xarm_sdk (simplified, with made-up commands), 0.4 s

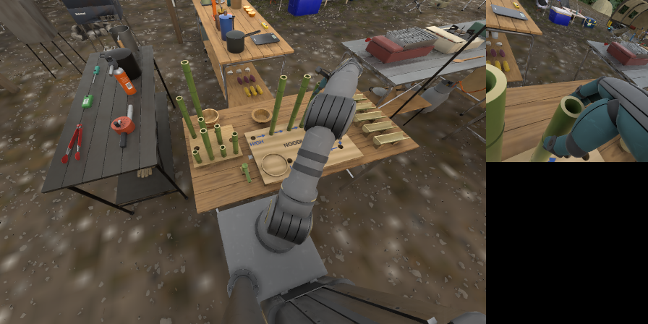R 545 -385 264, 32 22 -92, 62 -78 3, 40, tips 13 13 104, 18 66 106, 4 65 105. Base. Head -17 59. Camera 5 138 731, 50 -15 -86, -29 -96 0
arm.set_servo_cartesian([545.2, -385.0, 263.6, 178.0, -22.7, 39.2])
arm.set_gripper_position(424)
arm.move_thumb(13.2, 12.7, 104.4)
arm.move_index(18.0, 65.6, 105.7)
arm.move_middle(3.5, 65.4, 105.0)
base.move(0.0, 0.0, 0.0)
head.move(-17.1, 58.8)

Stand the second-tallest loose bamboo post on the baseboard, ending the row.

arm.set_servo_cartesian([600.5, -352.2, 288.3, 178.5, -21.2, 44.1])
arm.set_gripper_position(431)
arm.move_thumb(13.3, 12.6, 104.4)
arm.move_index(18.0, 65.7, 105.7)
arm.move_middle(3.6, 65.4, 104.9)
base.move(0.0, 0.1, 0.0)
head.move(-17.0, 58.8)
